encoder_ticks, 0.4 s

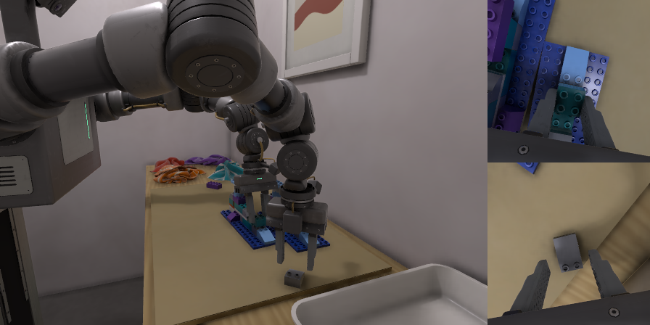R joints 105 28 -124 87 -64 14 -84, 584 -284 58, 0 -1 -100, 79 -62 1, 49. L joints 98 -8 -113 67 -58 17 -90, 572 -76 64, 3 -21 -98, -99 -16 0, 30. Torso joints 658. Base. Camera 362 -729 361, 24 95 -20, 97 -25 -1
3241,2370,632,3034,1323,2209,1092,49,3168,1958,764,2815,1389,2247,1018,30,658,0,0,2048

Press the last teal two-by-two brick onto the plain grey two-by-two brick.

3241,2370,632,3034,1323,2209,1092,49,3163,1958,760,2811,1392,2246,1015,0,658,0,0,2048
